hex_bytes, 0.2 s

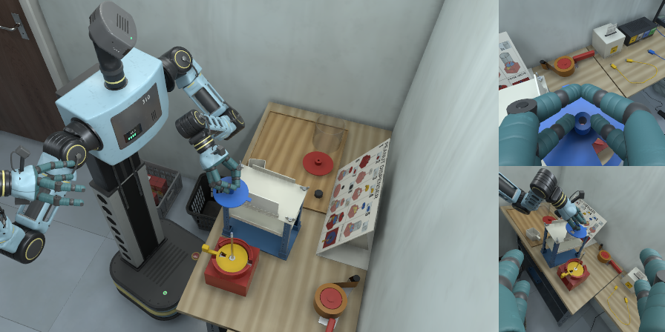R -407 858 629, 85 41 33, 48 -33 -82, 112, tips 19 -66 131, 19 66 131, -19 66 131, -19 -66 131. L -31 1063 772, 56 61 -56, -73 4 -69, 0, tips 19 5 129, 19 -7 129, -19 -14 131, -19 16 131. Base. Camera 1480, 1 78 62, 100 -2 0

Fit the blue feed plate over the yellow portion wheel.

80080080080080080000080080080080080080080080080080080080066798B85D87881178DFFF8008298118007CC8188007C281980083E813800800800
